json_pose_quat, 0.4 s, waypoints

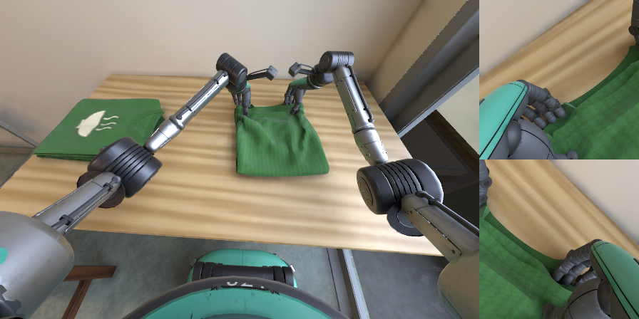R 682 -165 819, -14 9 -99, 96 25 -11, 30, tips 16 25 124, 21 70 125, 4 70 125, -12 65 122, -28 67 109. L 664 6 821, -6 -12 -99, -100 3 6, 45, tips 15 -17 124, 21 -76 125, 4 -77 126, -13 -77 122, -28 -79 109. Base. Head 3 46. Camera 157 4 1230, 55 4 -83, 5 -100 -1
{"right": {"position": [0.682, -0.165, 0.819], "rotation": [0.082, -0.612, -0.787, 0.007], "gripper": 0.030, "thumb": [0.016, 0.025, 0.124], "index": [0.021, 0.070, 0.125], "middle": [0.004, 0.070, 0.125], "ring": [-0.012, 0.065, 0.122], "little": [-0.028, 0.067, 0.109]}, "left": {"position": [0.664, 0.006, 0.821], "rotation": [0.063, 0.697, -0.714, 0.022], "gripper": 0.045, "thumb": [0.015, -0.017, 0.124], "index": [0.021, -0.076, 0.125], "middle": [0.004, -0.077, 0.126], "ring": [-0.013, -0.077, 0.122], "little": [-0.028, -0.079, 0.109]}, "base": [0.000, 0.000, 0.000], "head": [0.051, 0.798]}

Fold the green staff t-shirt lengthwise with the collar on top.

{"right": {"position": [0.681, -0.166, 0.815], "rotation": [0.083, -0.612, -0.787, 0.008], "gripper": 0.000, "thumb": [0.019, 0.064, 0.107], "index": [0.020, 0.048, 0.118], "middle": [0.004, 0.057, 0.121]}, "left": {"position": [0.662, 0.005, 0.818], "rotation": [0.063, 0.697, -0.714, 0.023], "gripper": 0.033, "thumb": [0.015, -0.022, 0.124], "index": [0.021, -0.069, 0.125], "middle": [0.004, -0.069, 0.126], "ring": [-0.013, -0.070, 0.122], "little": [-0.027, -0.072, 0.109]}}
